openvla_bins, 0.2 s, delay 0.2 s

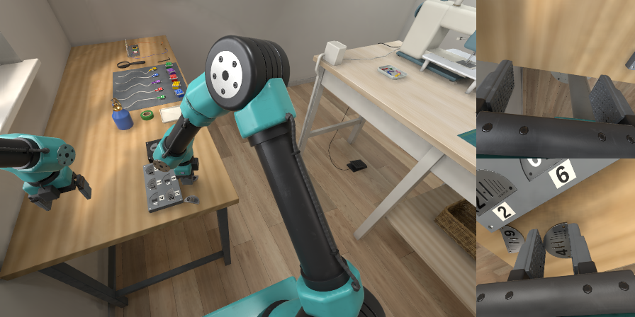R -187 70 824, -1 67 74, -3 -74 67, 31. L -495 114 642, 0 67 74, 93 -27 24, 94. Camera 700, 0 -67 -74

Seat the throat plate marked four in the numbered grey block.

103 139 117 130 171 178 55 128 128 128 128 128 128 255
